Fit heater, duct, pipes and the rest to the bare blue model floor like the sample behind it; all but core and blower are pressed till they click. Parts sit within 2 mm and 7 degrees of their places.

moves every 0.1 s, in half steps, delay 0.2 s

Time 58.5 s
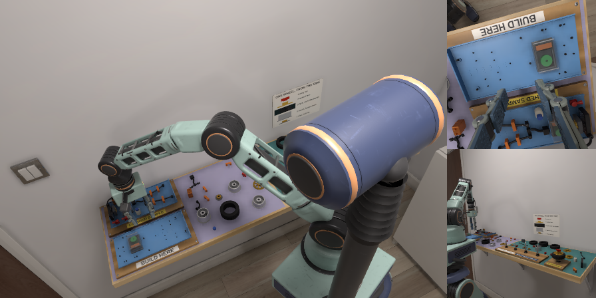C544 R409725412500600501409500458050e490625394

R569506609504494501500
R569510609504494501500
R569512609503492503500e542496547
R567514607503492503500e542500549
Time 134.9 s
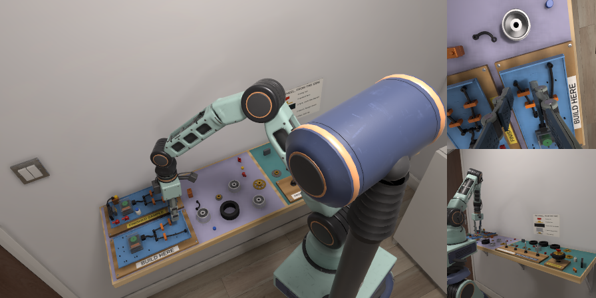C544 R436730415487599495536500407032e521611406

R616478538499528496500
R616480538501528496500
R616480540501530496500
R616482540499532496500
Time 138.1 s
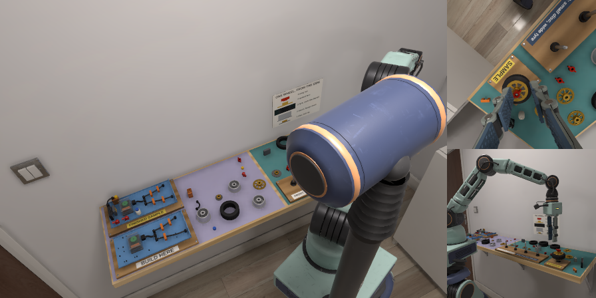C544 R640716486500600501402500520032e591624420

R594560535500522498500
R568564525
R538558515502504499500
R515536508
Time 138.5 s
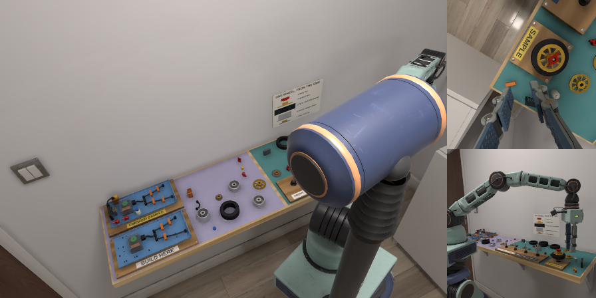C544 R662727494499600499407500537032e605648429

R503514505
R500502502500500498500
hold
R500500500500500500504
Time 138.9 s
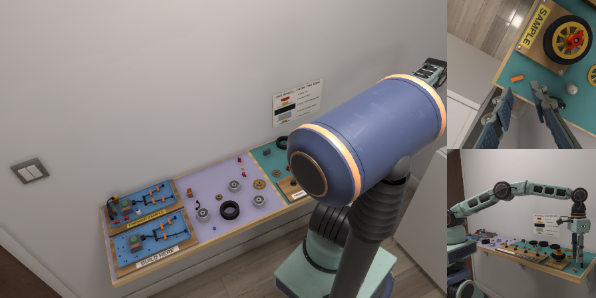C544 R665733495500600500407500538032e607653430

R499510494
R501524486
R502536484
R501544488
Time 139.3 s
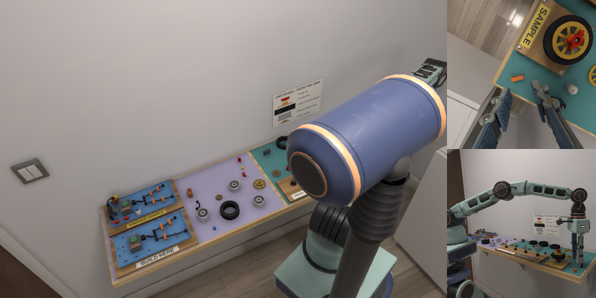C544 R665735494500600500407500538036e607651429

R499540494
R500530498
R500516500
hold
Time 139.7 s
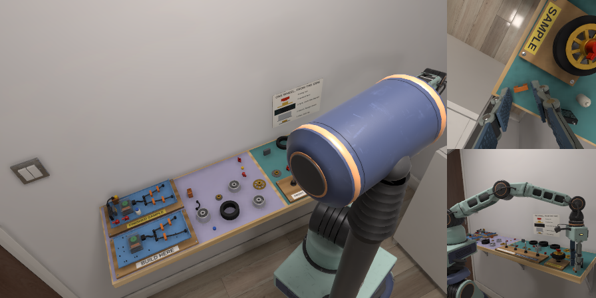C544 R665743492500600500407500538036e607652429

hold
R500500500500502498476
hold
R500500500500500500500
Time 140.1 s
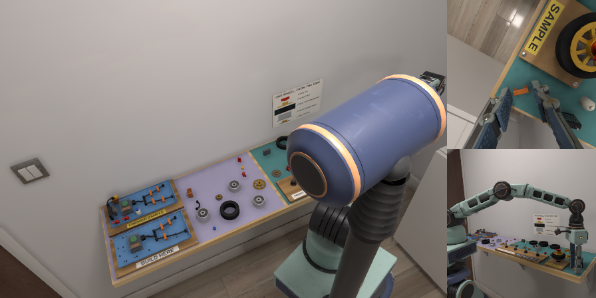C544 R665745492500600500407500538036e607652429

R500500500
hold
hold
R500498500
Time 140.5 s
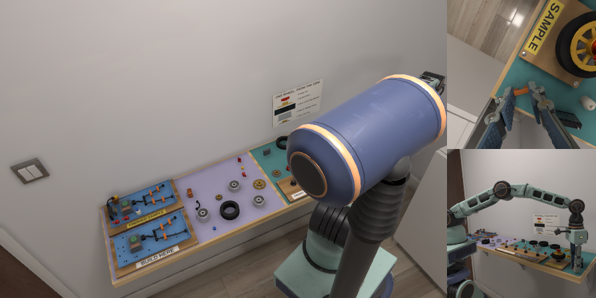C544 R665745492500600500408500538024e607652429

R500478500
R500450500
R493418496
R483396494
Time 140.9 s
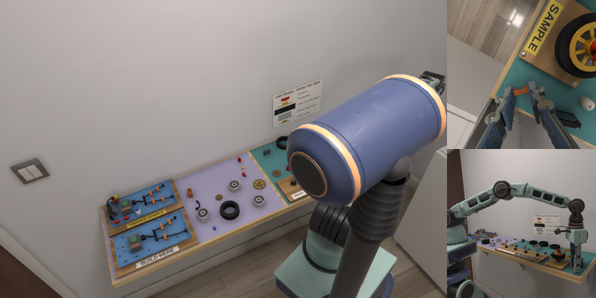C544 R665742492500600500408500538024e606650429

R451402482500492500500
R415424467498484501500e443390455
R391450457498478501500
R386468452498474501500
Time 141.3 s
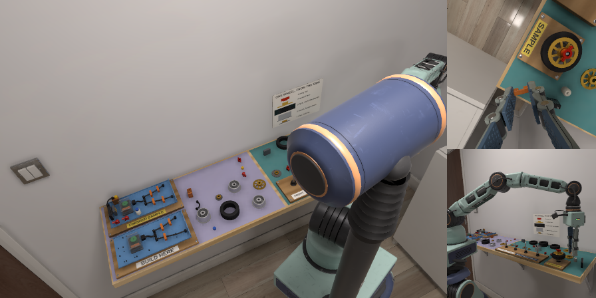C544 R658722489501600501406500535024e598631422

R384480452498470501500
R380484453500468502500
R382490453500468502500
R382494451498466501500
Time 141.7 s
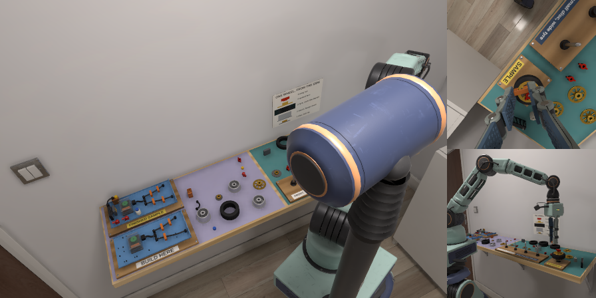C544 R633715479501600501401501515024e583612410

R380496453498464501500
R380498453498464501500
R382500453498462501500
R384502454498460501500
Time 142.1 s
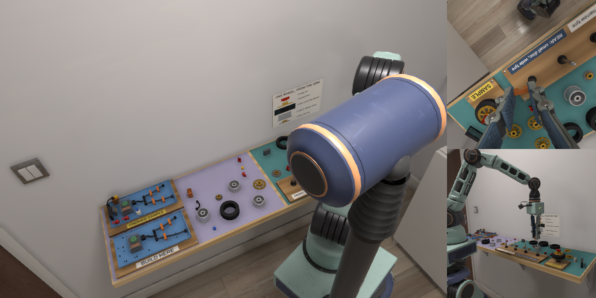C544 R606713469501600501401501489024e570602397

R382504453500460502500
R380504453500460502500
R384504454500460502500
R383506456498458501500
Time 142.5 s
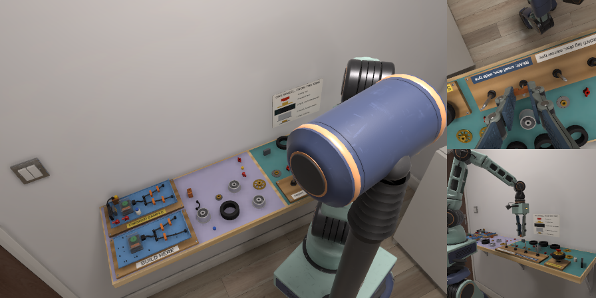C544 R581714458501600501408501460024e560596384

R383508457498458501500
R381510457500458502500
R381510457500458502500
R383510456500458502500
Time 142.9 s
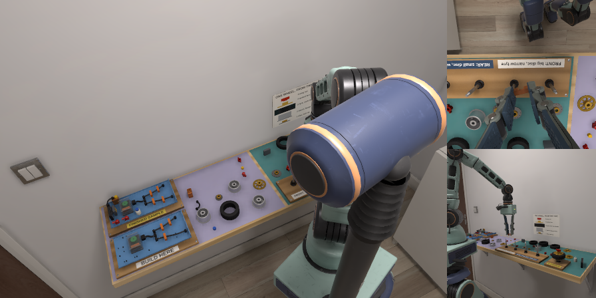C544 R555715448501600500425501433024e554595375

R383512456498458501500
R383512456499458504500
R383512456499460504500
R382512453500460502500
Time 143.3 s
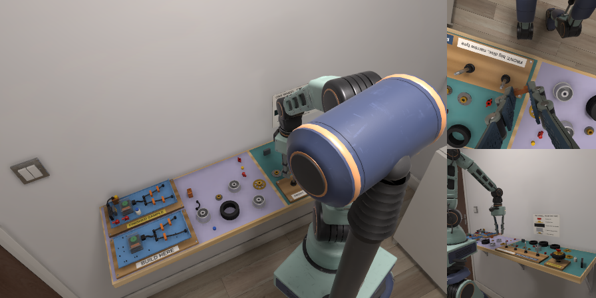C544 R529718438501600501450501413024e550594372

R384514454500460502500
R382516453498460501500
R382516453498462501500e479510553
R384516454499464504500e473514559
